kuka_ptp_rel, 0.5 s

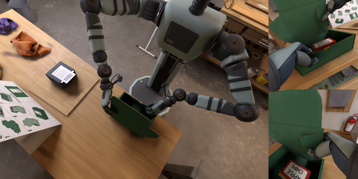R joints 105 42 43 105 -8 10 -18, 552 -67 141, 0 78 -62, 100 0 0, 8, tips 12 29 102, 18 49 104, 3 51 103, -10 55 101. L joints 67 50 60 128 -28 48 -76, 417 49 50, 18 -57 -81, -98 -1 -21, 0, tips 13 -33 103, 18 -42 105, 3 -41 104, -11 -40 102. Torso joints 763. Base. Camera 718 62 805, -42 -17 -89, -55 83 11

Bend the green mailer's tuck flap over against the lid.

R: PTP_REL {A1 -0.25, A2 -1.06, A3 0.40, A4 -1.21, A5 0.19, A6 -0.25, A7 0.72}
R: GRIP(0.2)
R: SET_thumb({thumb_x 0.2, thumb_y 5.7, thumb_z -0.3})
R: SET_index({index_x -1.0, index_y -4.9, index_z -0.2})
R: SET_middle({middle_x -0.1, middle_y -5.0, middle_z 0.2})
R: SET_ring({ring_x 0.2, ring_y -1.3, ring_z -0.2})
L: PTP_REL {A1 -0.02, A2 0.03, A3 -0.02, A4 0.05, A5 -0.08, A6 -0.01, A7 -0.09}
